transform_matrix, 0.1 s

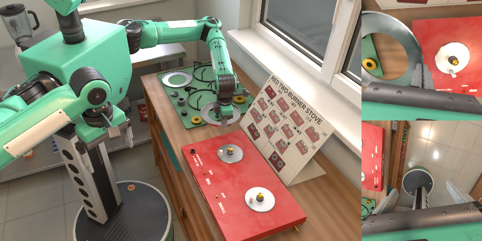R 422 -300 482, -1 0 -100, -30 -95 0, 110. L 498 282 155, 0 0 -100, 57 -82 0, 3. Base. Camera 876 -677 1055, -40 65 -65, 87 49 -6
right matrix: 0.954 -0.301 -0.005 0.422 -0.301 -0.954 0.003 -0.300 -0.006 -0.002 -1.000 0.482; gripper: 0.110
left matrix: 0.820 0.572 -0.002 0.498 0.572 -0.820 0.004 0.282 0.001 -0.004 -1.000 0.155; gripper: 0.003
base: 0.000 0.000 0.000

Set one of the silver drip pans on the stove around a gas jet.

right matrix: 0.954 -0.301 -0.005 0.422 -0.301 -0.954 0.004 -0.300 -0.006 -0.002 -1.000 0.482
left matrix: 0.820 0.572 0.002 0.532 0.572 -0.820 0.005 0.240 0.004 -0.003 -1.000 0.159; gripper: 0.000
